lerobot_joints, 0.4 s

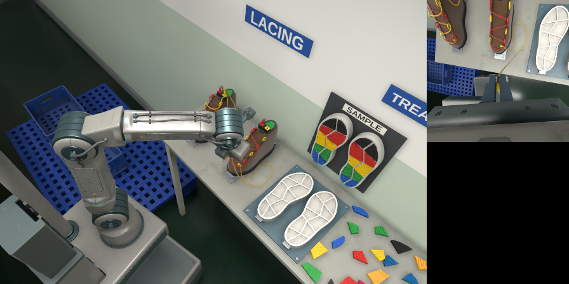R joints 41 -2 -9 96 19 82 -52, 369 -257 272, 30 15 -94, 2 -99 -15, 7. Torso joints 357. Camera -97 -545 1034, 49 36 -79, 59 -80 0
{"j1.pos": 40.5, "j2.pos": -1.7, "j3.pos": -9.4, "j4.pos": 95.7, "j5.pos": 18.9, "j6.pos": 81.7, "j7.pos": -51.9, "grip.pos": 6, "t1.pos": 357.4}

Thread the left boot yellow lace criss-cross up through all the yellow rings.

{"j1.pos": 38.9, "j2.pos": -9.9, "j3.pos": -9.3, "j4.pos": 88.6, "j5.pos": 24.4, "j6.pos": 85.8, "j7.pos": -48.1, "grip.pos": 0, "t1.pos": 357.4}
